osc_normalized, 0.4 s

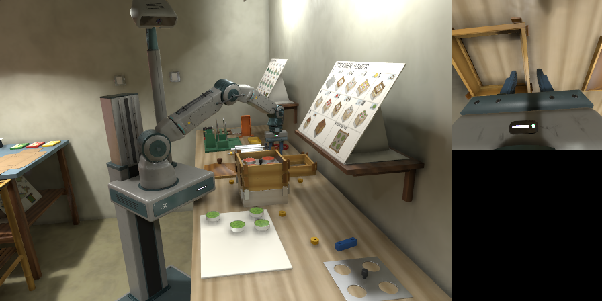R 206 646 100, 0 1 -100, -72 -69 0, 42. Base. Camera 1078 -683 615, -65 70 -29, 74 67 -6

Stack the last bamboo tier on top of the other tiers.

[-0.001, -0.002, -0.259, -0.013, 0.007, 0.000, 0.26, 0.000, 0.000, 0.000]
